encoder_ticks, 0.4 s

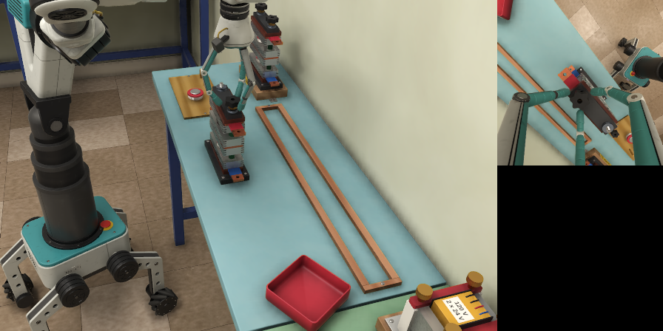R joints 40 133 -35 118 -56 79 89, 300 -464 216, 0 0 -100, -1 100 0, 46, tips 0 -29 199, 26 14 199, -25 15 200. Torso joints 249. Camera -305 -1292 828, 49 62 -61, 80 -60 4
2505,3566,1649,3391,1410,2946,3059,46,0,-29,199,26,14,199,-25,15,200,249

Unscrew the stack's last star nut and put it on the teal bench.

2478,3598,1639,3392,1438,2913,3749,37,0,-25,199,22,12,199,-21,12,200,249
